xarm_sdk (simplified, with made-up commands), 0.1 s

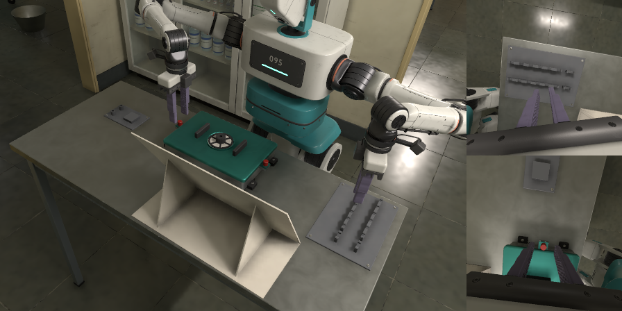R 384 -198 934, 0 0 -100, -99 -11 0, 48. L 339 420 962, 0 0 -100, 91 40 0, 23. Base. Camera 1131 594 1714, -60 -45 -66, -63 77 5
right.set_servo_cartesian([383.5, -198.1, 934.4, 179.9, 0.1, -84.0])
right.set_gripper_position(317)
left.set_servo_cartesian([339.4, 420.4, 962.1, 180.0, 0.1, 113.8])
left.set_gripper_position(151)
base.move(0.0, 0.0, 0.0)

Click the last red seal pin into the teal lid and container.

right.set_servo_cartesian([375.3, -193.9, 985.4, 179.9, 0.0, -84.0])
right.set_gripper_position(401)
left.set_servo_cartesian([339.4, 420.2, 961.8, 180.0, 0.1, 113.8])
base.move(0.0, -0.1, 0.0)
